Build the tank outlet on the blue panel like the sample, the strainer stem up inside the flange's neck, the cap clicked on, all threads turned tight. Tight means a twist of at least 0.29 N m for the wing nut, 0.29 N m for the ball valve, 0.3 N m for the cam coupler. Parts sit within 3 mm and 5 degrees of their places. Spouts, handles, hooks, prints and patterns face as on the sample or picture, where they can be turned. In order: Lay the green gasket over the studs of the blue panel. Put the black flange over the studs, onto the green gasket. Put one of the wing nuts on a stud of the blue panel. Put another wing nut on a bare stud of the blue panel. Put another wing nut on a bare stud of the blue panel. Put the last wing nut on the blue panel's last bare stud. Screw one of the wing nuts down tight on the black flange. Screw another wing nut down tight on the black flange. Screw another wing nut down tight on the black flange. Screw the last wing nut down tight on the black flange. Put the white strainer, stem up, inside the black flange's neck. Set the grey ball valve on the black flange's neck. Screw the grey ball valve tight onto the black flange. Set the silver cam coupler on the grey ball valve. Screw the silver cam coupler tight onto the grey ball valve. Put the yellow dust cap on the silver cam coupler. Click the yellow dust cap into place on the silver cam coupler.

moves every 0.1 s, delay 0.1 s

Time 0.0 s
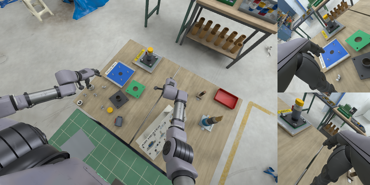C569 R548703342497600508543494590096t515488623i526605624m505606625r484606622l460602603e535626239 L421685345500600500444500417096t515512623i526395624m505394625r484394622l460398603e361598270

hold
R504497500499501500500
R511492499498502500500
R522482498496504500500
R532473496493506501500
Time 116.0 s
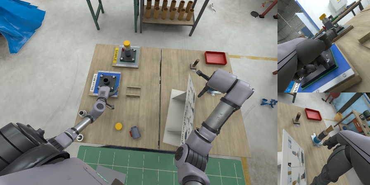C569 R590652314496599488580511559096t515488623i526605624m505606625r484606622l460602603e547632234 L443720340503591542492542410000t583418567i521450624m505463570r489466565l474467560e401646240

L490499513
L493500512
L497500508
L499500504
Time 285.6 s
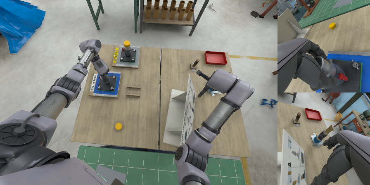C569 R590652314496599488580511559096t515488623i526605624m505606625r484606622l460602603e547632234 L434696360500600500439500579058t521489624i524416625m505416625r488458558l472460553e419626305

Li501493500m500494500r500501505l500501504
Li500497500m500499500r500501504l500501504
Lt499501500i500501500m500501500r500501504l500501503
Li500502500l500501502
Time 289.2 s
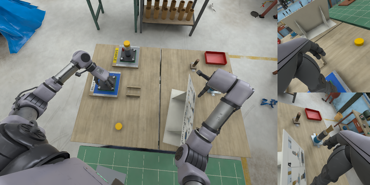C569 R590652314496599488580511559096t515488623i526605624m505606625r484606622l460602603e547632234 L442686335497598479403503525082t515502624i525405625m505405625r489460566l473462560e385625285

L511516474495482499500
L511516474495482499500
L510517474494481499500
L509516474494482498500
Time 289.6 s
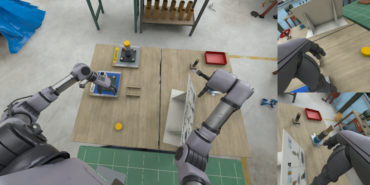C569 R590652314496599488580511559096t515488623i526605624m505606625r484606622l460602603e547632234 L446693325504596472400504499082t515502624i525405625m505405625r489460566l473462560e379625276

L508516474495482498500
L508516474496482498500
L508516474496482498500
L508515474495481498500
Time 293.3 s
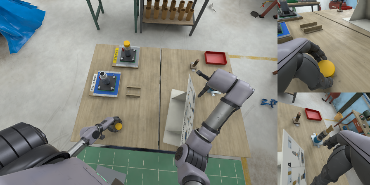C569 R590652314496599488580511559096t515488623i526605624m505606625r484606622l460602603e547632234 L461726275554582480466500406046t515484624i523424625m505423625r489460566l473462560e397635207

Lt501482497i499508499m500507498r500500498l500500499
Lt503465490i499516496m500515495r500500497l500500497
Lt505455483i498523494m500521492r500500497
Lm500521492r500500497
Lt505455483i498525493m500524492r500500497l500500498
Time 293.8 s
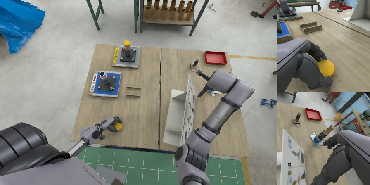C569 R590652314496599488580511559096t515488623i526605624m505606625r484606622l460602603e547632234 L461727275554582480466500406041t514481624i523425625m505424625r489460564l473462557e397635207

Lt505456482r500500497l500500498
Lt504462487i498521495m500520494r500500497l500500498
Lt504467490i499518496m500517495r500499497l500500498
L500499500l500499498
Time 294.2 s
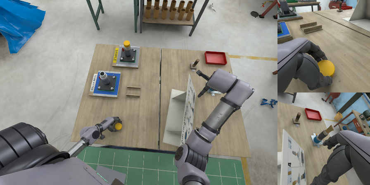C569 R590652314496599488580511559096t515488623i526605624m505606625r484606622l460602603e547632234 L461726275554582480466500406041t514481624i523425625m505425625r489460559l473462555e397635207

L500492501r500499498l500499498
L499484503500499500500
L498477512500496500500r500499498l500499498
L496473523500493501500
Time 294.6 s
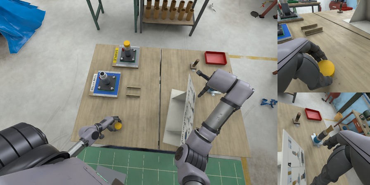C569 R590652314496599488580511559096t515488623i526605624m505606625r484606622l460602603e547632234 L461722276554582480467499406041t514481624i523425625m505425625r488459557l473461553e396634206

L495473531500491501500
L494476534500490500500t505463488i498520495m500519494r500499500l500499499
L494478535500489500500t506459485i498522494m500521493r500499500
L494477536501489500500t507455482i498525493m500523491
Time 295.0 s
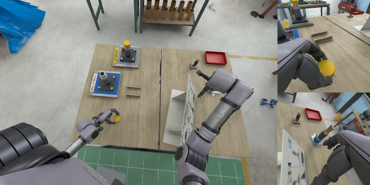C569 R590652314496599488580511559096t515488623i526605624m505606625r484606622l460602603e547632234 L459712288556582487479499402041t514481624i523425625m505425625r488457556l472460551e394633207

L494477537501488500500
L494476539500488500500
L493475541500488500500
L492474544500488500500
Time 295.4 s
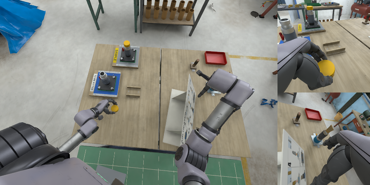C569 R590652314496599488580511559096t515488623i526605624m505606625r484606622l460602603e547632234 L456702304557582496495499400041t515481624i523425625m505425625r488457556l472460551e391634213

L491474544500488500500
L490473545500487500500
L489473545500485500500
L488474544500484500500
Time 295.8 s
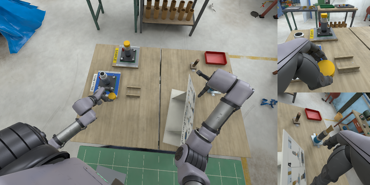C569 R590652314496599488580511559096t515488623i526605624m505606625r484606622l460602603e547632234 L452691323556582505512498401041t515481624i523425625m505425625r488457556l472460551e385635227

L485474543500483501500
L483475542500482501500
L481478541501481501500
L479484539501480500500
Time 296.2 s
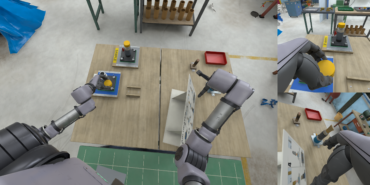C569 R590652314496599488580511559096t515488623i526605624m505606625r484606622l460602603e547632234 L446681341553583519536498407041t515481624i523425625m505425625r488457556l472460551e380633242

L477492536501480500500
L477500533501481500500
L482506525501486500500
L487508517501490500500
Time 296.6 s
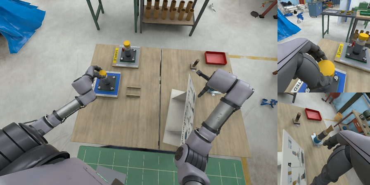C569 R590652314496599488580511559096t515488623i526605624m505606625r484606622l460602603e547632234 L436678356546582533559499419041t515481624i523425625m505425625r488457556l472460551e380633253

L493506508t505458484i498523494m500521493
L497503503500498500500t504465489i499519496m500517495r500500499
Lt503467490i499518496
L500500500
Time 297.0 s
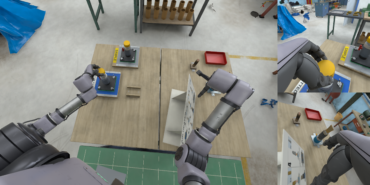C569 R590652314496599488580511559096t515488623i526605624m505606625r484606622l460602603e547632234 L434680360544582536564500423041t515481624i523425626m505425625r488457555l472460551e383635255

L501501499
L501505499500499500500
L501509499
L500512500
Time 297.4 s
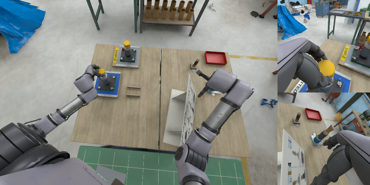C569 R590652314496599488580511559096t515488623i526605624m505606625r484606622l460602603e547632234 L434681360544582537565500424041t514481624i523425626m505425625r488457555l472460551e384636254

L500513500
L500512500
L500510500
L500506500
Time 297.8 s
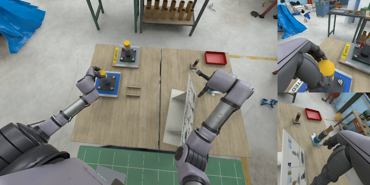C569 R590652314496599488580511559096t515488623i526605624m505606625r484606622l460602603e547632234 L434686360544582537565500424041t514481624i523425626m505425625r488457555l472460551e387638253

hold
hold
Lt503475494i499514497m500513496
Lt501491499i500505499m500505499
Lt500501500i500499500m500499500
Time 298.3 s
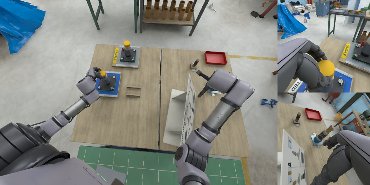C569 R590652314496599488580511559096t515488623i526605624m505606625r484606622l460602603e547632234 L434687360544582537565500424042t514481624i523425626m505425625r488457555l472460551e388639252

hold
Li500499500m500499500
Lt500500499i500499500
Lt500502500i500497500m500498500
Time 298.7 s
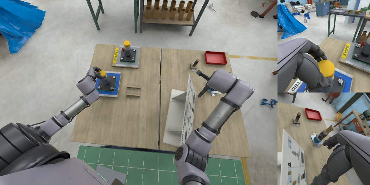C569 R590652314496599488580511559096t515488623i526605624m505606625r484606622l460602603e547632234 L434687360544582537565500424046t514483624i523423626m505422626r488457555l472460551e388639252

Lt501507500i501494500m500494500r500501503l500501502
Lt501509500i501492499m500490499r500503506l500501504
Lt501509500i501491500m500489500r500502508l500501505
Lt500507500i501493500r500502506l500501505
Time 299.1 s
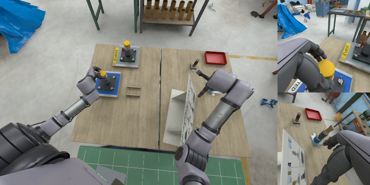C569 R590652314496599488580511559096t515488623i526605624m505606625r484606622l460602603e547632234 L434687360544582537565500424060t515490624i524416625m505415625r488459559l473461553e388639252

Lt500504500i500497500m500497500r500500505l500501504
Lm500501500r500500503l500501504
hold
Lr500500501
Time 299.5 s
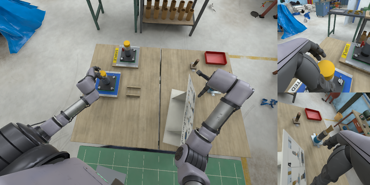C569 R590652314496599488580511559096t515488623i526605624m505606625r484606622l460602603e547632234 L434687360544582537565500424069t515495624i524411625m505411625r489460565l473462559e388639252

hold
L500499500
L500497500
L500494500
L500490500
L499488500500500501500
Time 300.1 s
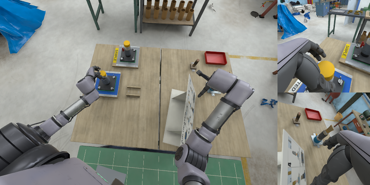C569 R590652314496599488580511559096t515488623i526605624m505606625r484606622l460602603e547632234 L434686360544582537565500424069t515496624i524411625m505411625r489460566l473462560e387638253

L498488503497500504500
L496491506494500507500
L494494510493500508500
L491497512493500508500
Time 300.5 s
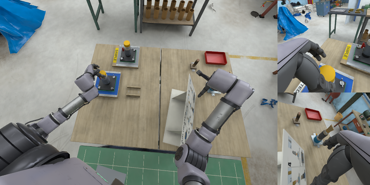C569 R590652314496599488580511559096t515488623i526605624m505606625r484606622l460602603e547632234 L433681361540585534565500424069t515496624i524411625m505411625r489460566l473462560e386637256

L490499514493500508500
L490499514493500508500
L492499512493500508500
L495500508494500508500
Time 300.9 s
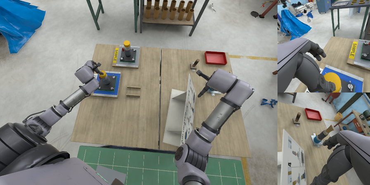C569 R590652314496599488580511559096t515488623i526605624m505606625r484606622l460602603e547632234 L429681366530592525565500424069t515496624i524411625m505411625r489460566l473462560e387636264

L498505504496500505500
L500510501
L499512500
L500512500
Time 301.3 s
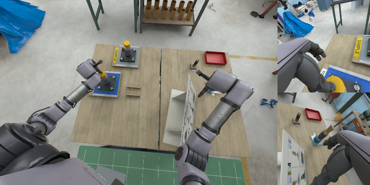C569 R590652314496599488580511559096t515488623i526605624m505606625r484606622l460602603e546632234 L427683368523596519565500424069t515496624i524411625m505411625r489460566l473462560e392638267

L500513499
L501515497t500497501
L501517497t501496501
L501519497t501495501
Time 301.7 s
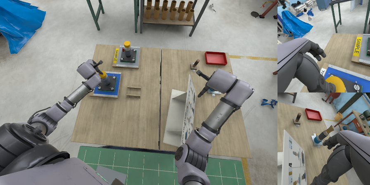C569 R590652315496599488580511559096t515488623i526605624m505606625r484606622l460602603e547632234 L427684368524595518564498423072t515498624i524411625m505411625r489460566l473462560e392638267

Lt501494501
Lt501493501
Lt501492501
Lt502491501
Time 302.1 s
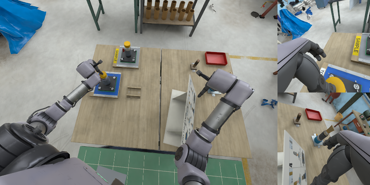C569 R590652315496599488580511559096t515488623i526605624m505606625r484606622l460602603e547633234 L427684368525595516563496422073t514499624i524411625m505411625r489460566l473462560e392638268

L501517495t502490501
L501508495
L501499495t502490502
L501493497t501491501
L501489500
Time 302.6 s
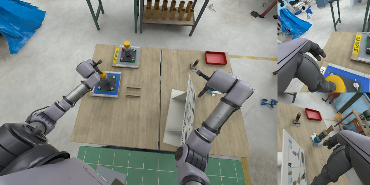C569 R590652314496599488580511559096t515488623i526605624m505606625r484606622l460602603e547632234 L427684367525596516564496423068t516494625i524411625m505411625r489460566l473462560e391637268

L501491498505499499500t499503500
L503496494507500495500t499506499
L506501489508500492500
L509501488508500491500
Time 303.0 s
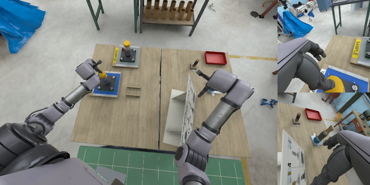C569 R590652314496599488580511559096t515488623i526605624m505606625r484606622l460602603e547632234 L428681366526594522565500424065t516492625i524411625m505411625r489460566l473462560e389637266

L511500486507500492500
L510501486507500492500t500501500
L508505488507500492500
L505510492506500492500
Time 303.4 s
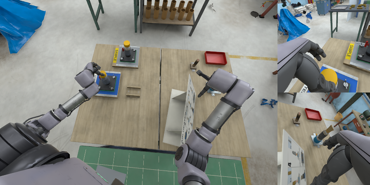C569 R590652314496599488580511559096t515488623i526605624m505606625r484606622l460602603e547632234 L432680361537587532565500424068t515495624i524411625m505411625r489460566l473462560e386637258

L503513496504500494500
L501512499
L500508500
hold
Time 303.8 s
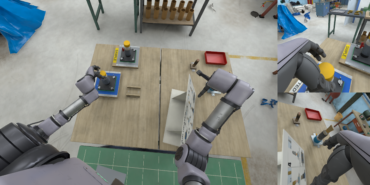C569 R590652314496599488580511559096t515488623i526605624m505606625r484606622l460602603e547632234 L434685359544582537565500424069t515495624i524411625m505411625r489460566l473462560e387638253

hold
hold
L500503500t500496500i500504500m500503500
L500505500t500494500i499506500m500505500
L500505500m500505500
